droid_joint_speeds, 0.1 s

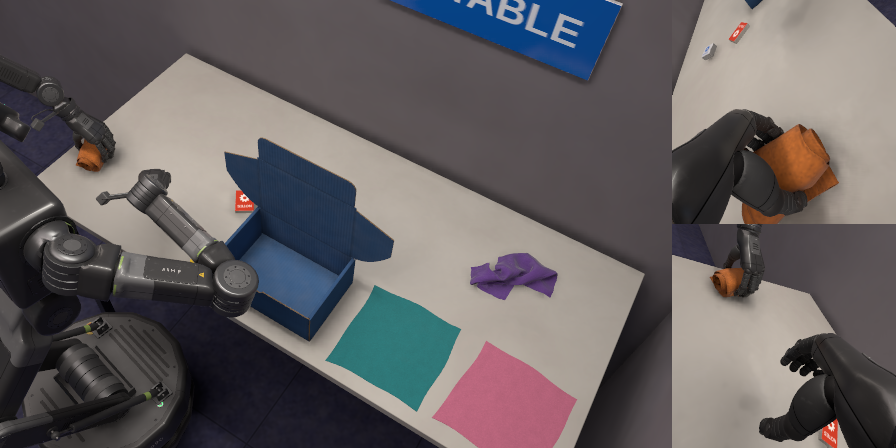R joints 70 46 -78 141 48 -64 42, 320 -32 938, 8 11 -99, 58 80 14, 70, tips 15 4 125, 21 89 126, 4 89 125, -13 90 122, -28 91 109. L joints -45 111 12 118 116 -23 -49, 339 310 826, -4 9 -100, -44 89 10, 60, tips 15 -7 125, 21 -81 126, 4 -83 125, -12 -79 122, -27 -80 109. Torso joints 283. Base. Camera -155 -1068 2297, 45 39 -81, 69 -72 4

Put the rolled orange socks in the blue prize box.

[0.00, 0.00, 0.00, 0.00, 0.00, 0.00, 0.00, 0.27, 0.000, 0.000, 0.000, 0.000, 0.000, 0.000, 0.000, 0.000, 0.000, 0.000, 0.000, 0.000, 0.000, 0.000, 0.000, 0.03, -0.12, 0.00, 0.00, 0.05, -0.03, -0.04, 0.51, 0.000, -0.004, 0.010, 0.000, 0.000, 0.000, 0.000, 0.000, 0.000, 0.000, 0.000, 0.000, 0.000, 0.000, 0.000, 0.000, 0.000, 0.000, 0.00]
